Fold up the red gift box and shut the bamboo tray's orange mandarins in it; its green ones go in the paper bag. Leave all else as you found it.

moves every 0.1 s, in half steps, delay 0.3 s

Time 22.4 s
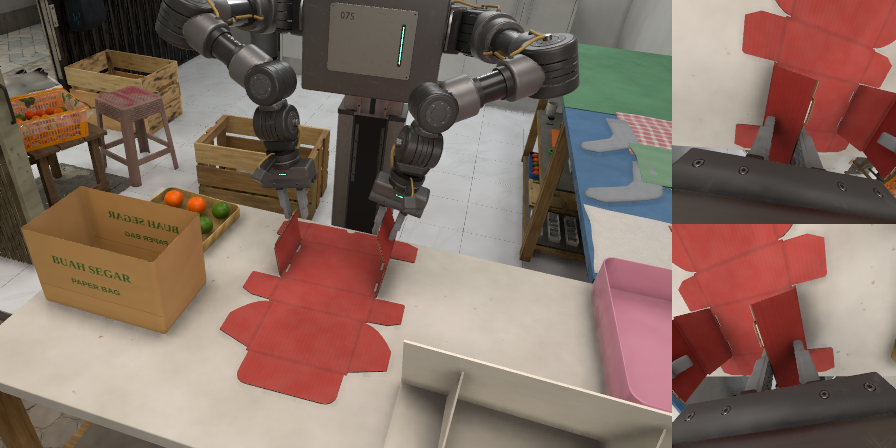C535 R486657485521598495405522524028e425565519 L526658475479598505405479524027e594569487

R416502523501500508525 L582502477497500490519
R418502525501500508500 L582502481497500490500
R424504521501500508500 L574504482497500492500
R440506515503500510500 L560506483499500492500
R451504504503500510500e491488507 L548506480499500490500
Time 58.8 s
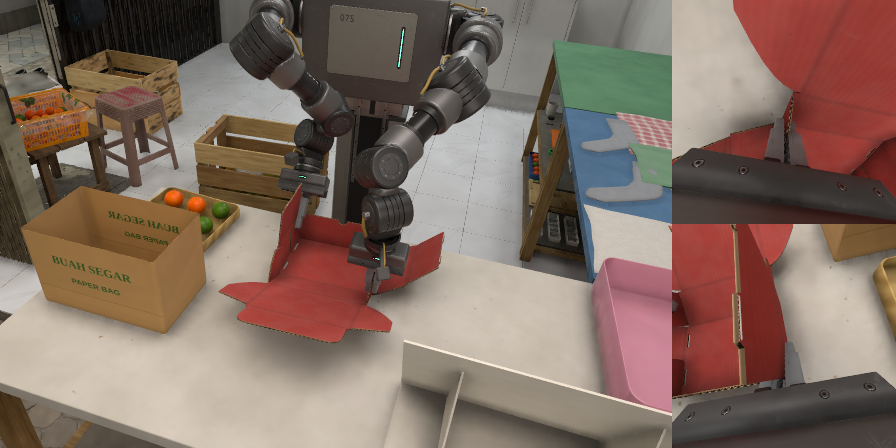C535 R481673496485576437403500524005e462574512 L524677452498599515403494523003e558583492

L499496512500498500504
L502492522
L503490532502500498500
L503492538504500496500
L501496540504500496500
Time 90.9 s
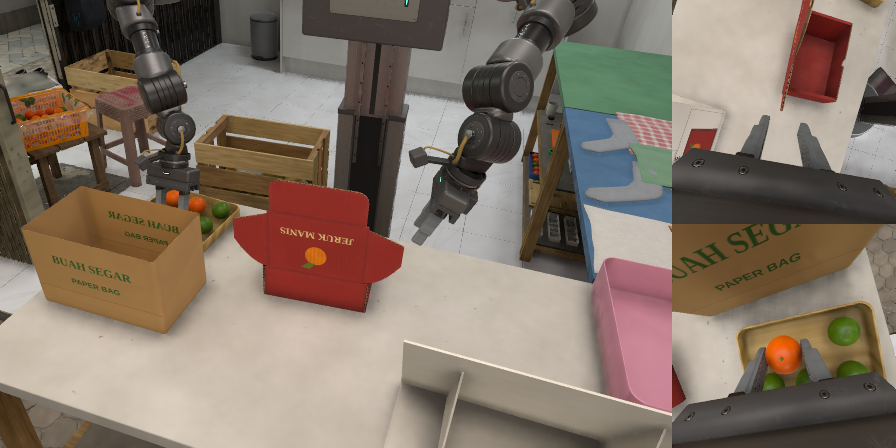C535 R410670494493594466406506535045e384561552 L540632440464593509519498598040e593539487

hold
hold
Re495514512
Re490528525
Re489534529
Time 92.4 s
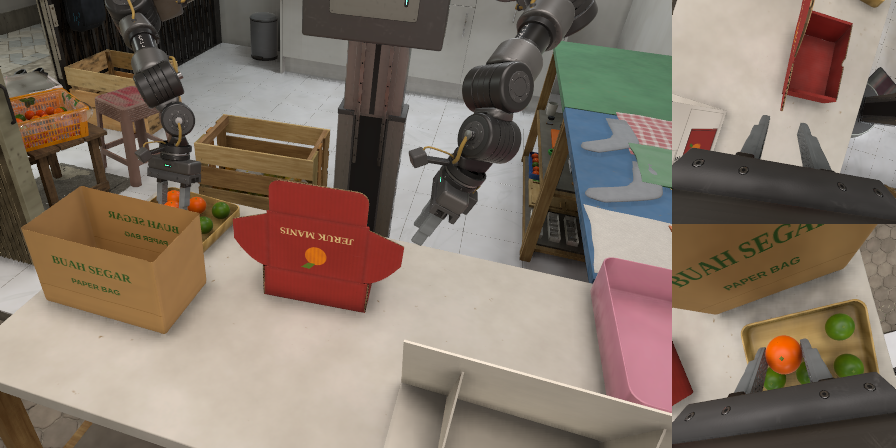C535 R412665495493594467407506537045e381573563 L540632440464593509519498598040e593539487

R580486481505532484500
R582494475505532484500
R587494471503532486500
R591496472503532486500
R591496470503532486500
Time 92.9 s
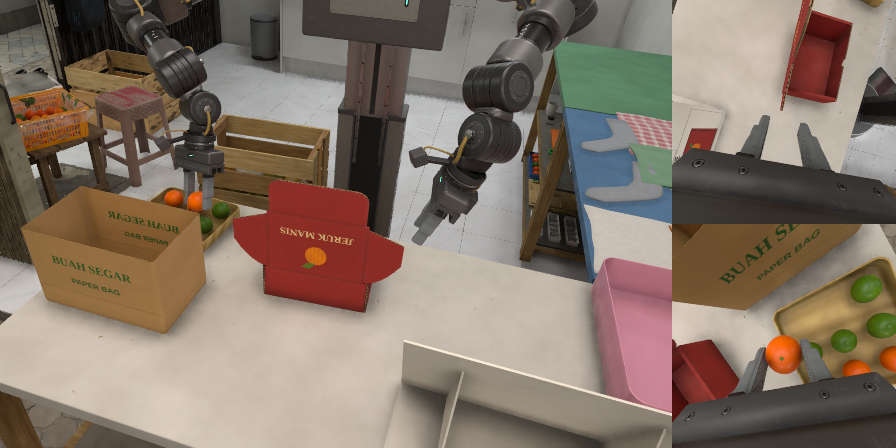C535 R431659492497595470422516560045e389575552 L540632440464593509519498598040e593539487

R589496470505532486500
R587496469505532486500e567508446
R587498471505532486500e569506450
R589498472505534486500e571498450
R589498472505534488500e572492452
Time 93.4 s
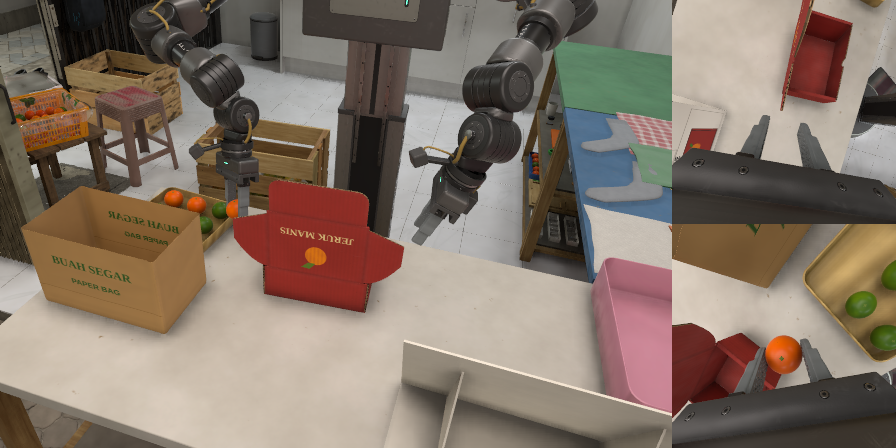C535 R454658484501597474445522580045e406579538 L540632440464593509519498598040e593539487

R589498474505532488500e574496456
R591498474505532486500e578504463
R587498473505534488500
R587498473505534488500
R585500473505532488500
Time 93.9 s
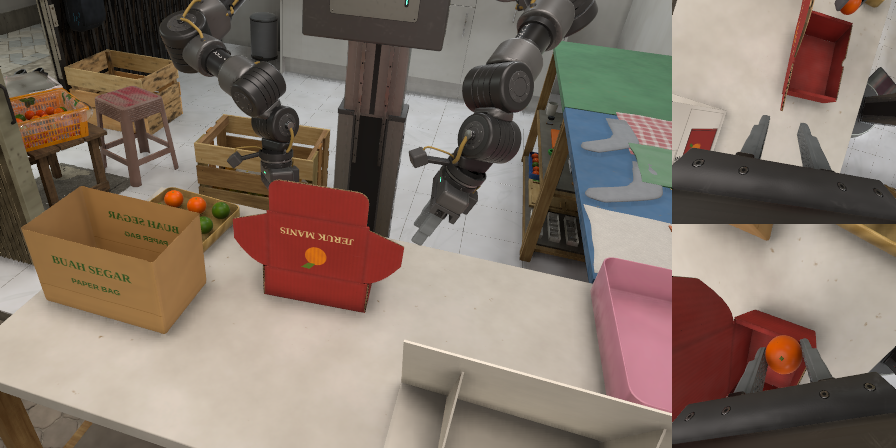C535 R478658477505598479474522594045e425579526 L541632440464593509519498598040e593539487

R581500473507532489500
R577504473507534489500
R571522474507532491500
R562546475505528492500
R546572476503516494500
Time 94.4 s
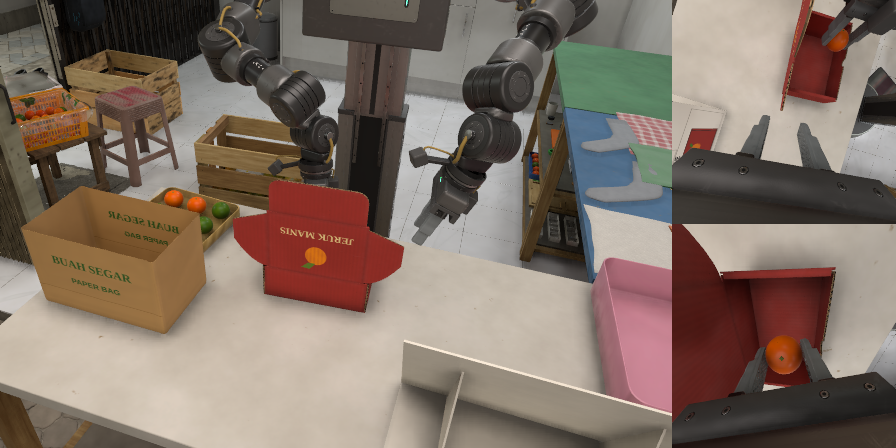C535 R499658470509598483505517598045e447580520 L540632440464593509519498598040e593539487

R532588479
R516582483
R509564485496500500500
R504542482494500499500e569510518
R499530494498500502512e539512515
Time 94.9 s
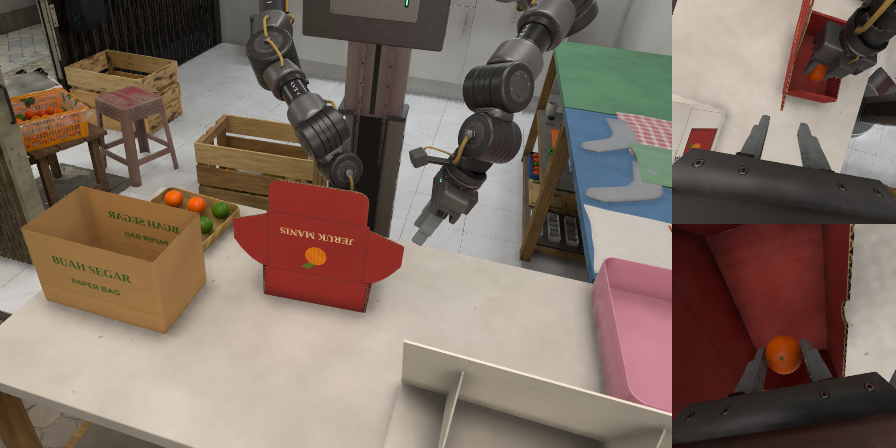C535 R511676465511598485519513597045e472584522 L540632440464593509519498598040e593539487

R492520505502500502500
R494512505
hold
hold
hold
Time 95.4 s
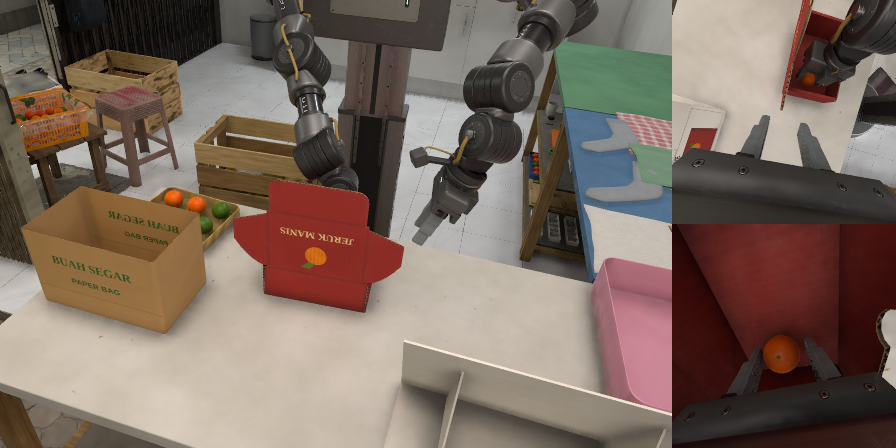C535 R510683463511598484519514597057e481586525 L540632440464593509519498598040e593539487

hold
hold
R500494498
R500474500
R499450506
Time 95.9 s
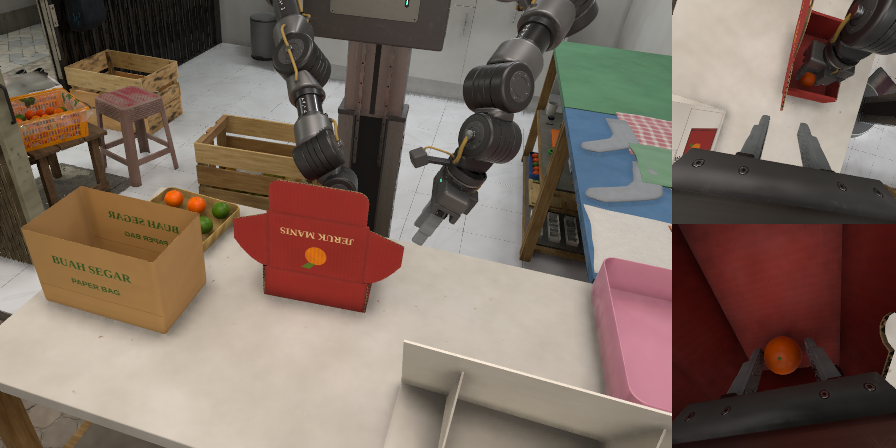C535 R511683463511598484519514597057e481586525 L541632440464593509519498598040e593539487

R488428517
R480412522
R465410529502492502500
R453422538502482504500e416480493
R440448545501472506500e408474496
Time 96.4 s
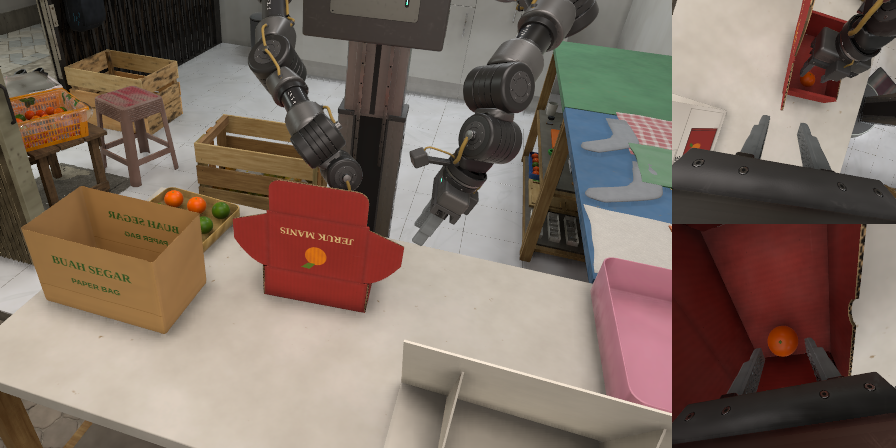C535 R509669466511598483519514597057e463587523 L540632440464593509519498598040e593539487

R427476552501466508500e404468498
R419494557503464508500e401464503
R410498560503462508500e399456507
R408500562503462506500e403448510
R406500564503462506503e404448516
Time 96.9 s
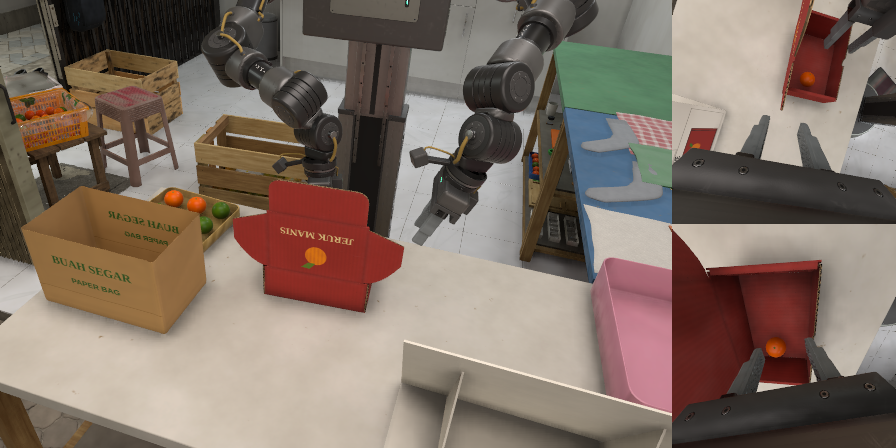C535 R493658477509599485494515599057e439581523 L541632440464593509519498598040e593539487

R406500562505462506500e411464526
R406500562505462506500e416480537
R408500562503462506500e418484543
R410502560503462506500
R408502560503462506500
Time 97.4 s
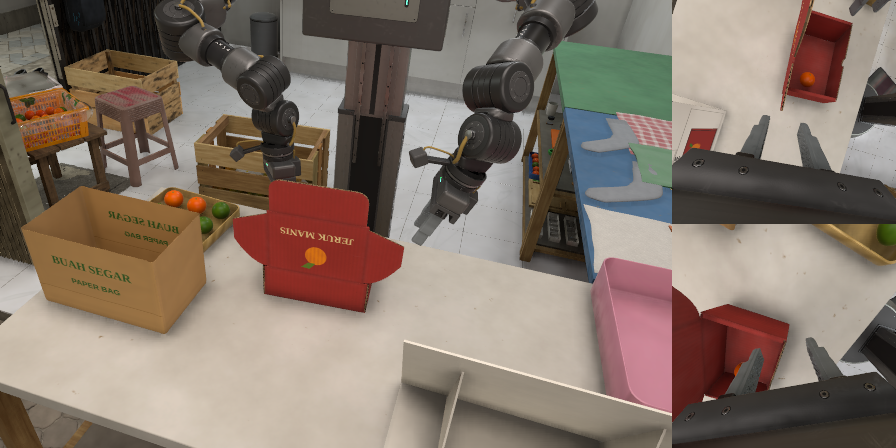C535 R469658493506599491461511591060e415571528 L541632440464593509519498598040e593539487

R410502560503462506500
R410502560504464504500
R410504560504464504500
R413506559504464504500
R415506559504462504500
